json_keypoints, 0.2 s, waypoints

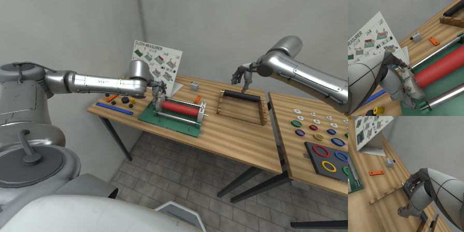R 759 -97 183, 0 0 -100, 87 50 0, 64, tips 12 11 134, 25 91 136, 7 91 136, -11 92 131. L 619 303 100, 0 -2 -100, -100 -2 0, 102, tips 9 8 133, 26 -109 136, 7 -111 135, -11 -44 71. Base. Camera 131 29 540, 64 24 -73, 35 -94 0
{"right": {"points": [758.9, -96.7, 302.7, 723.2, -117.5, 182.5, 795.6, -75.8, 182.8], "thumb": [12.1, 10.9, 134.0], "index": [24.9, 90.7, 135.5], "middle": [6.9, 90.6, 135.5], "ring": [-10.9, 91.6, 131.3]}, "left": {"points": [618.9, 305.7, 220.1, 557.9, 301.9, 100.2, 679.8, 303.8, 100.1], "thumb": [9.0, 8.3, 133.2], "index": [25.6, -108.6, 136.1], "middle": [7.3, -111.0, 135.3], "ring": [-10.6, -43.6, 70.9]}, "base": [0.0, 0.0, 0.000]}

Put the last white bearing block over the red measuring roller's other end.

{"right": {"points": [780.2, -106.2, 292.8, 747.1, -122.3, 172.7, 814.2, -90.3, 172.9], "thumb": [13.1, 15.9, 133.9], "index": [24.9, 85.7, 135.6], "middle": [6.9, 85.6, 135.5], "ring": [-10.9, 86.6, 131.3]}, "left": {"points": [618.0, 305.9, 245.0, 557.2, 302.1, 125.0, 678.8, 304.1, 125.0], "thumb": [8.4, 9.3, 133.7], "index": [25.6, -111.2, 134.7], "middle": [7.3, -110.8, 135.4], "ring": [-10.6, -43.8, 70.6]}, "base": [-0.1, 0.0, 0.000]}
